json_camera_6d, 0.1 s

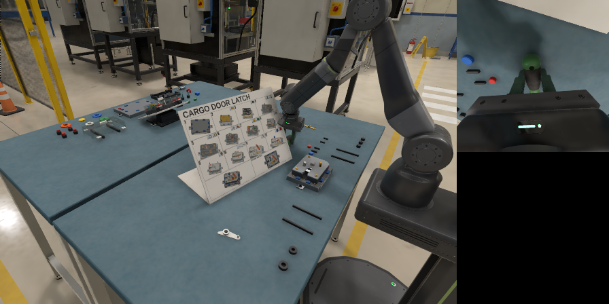R 269 -54 1141, 8 76 64, -86 -28 43, 31. Base. Camera 553, 2 -86 -52
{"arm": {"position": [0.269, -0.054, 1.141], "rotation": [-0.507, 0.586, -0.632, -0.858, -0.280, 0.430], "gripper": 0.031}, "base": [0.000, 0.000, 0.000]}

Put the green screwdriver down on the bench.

{"arm": {"position": [0.269, -0.054, 1.141], "rotation": [-0.507, 0.588, -0.630, -0.858, -0.281, 0.429], "gripper": 0.045}, "base": [0.000, 0.000, 0.000]}
